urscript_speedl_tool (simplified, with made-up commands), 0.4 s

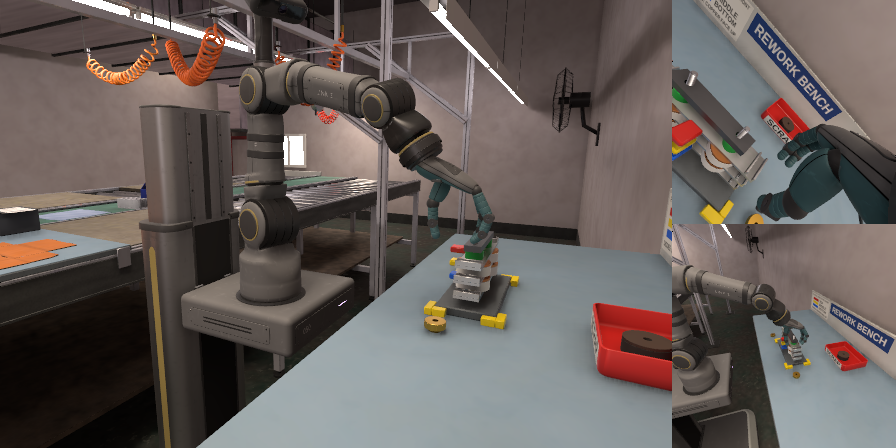R 176 129 598, 0 100 0, 88 0 -47, 45, tips 12 11 104, 18 67 105, 4 68 105. Base. Camera 258, 0 19 98, 100 0 0

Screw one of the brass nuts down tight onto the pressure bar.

speedl(in_tool([-0.093, -0.014, 0.165, 0.00, 0.01, -0.02]), a=5)
rq_move(112)
set_thumb([0.000, 0.000, 0.000])
set_index([0.000, 0.000, 0.000])
set_middle([0.000, 0.000, 0.000])
set_base([0.000, 0.000, 0.000])
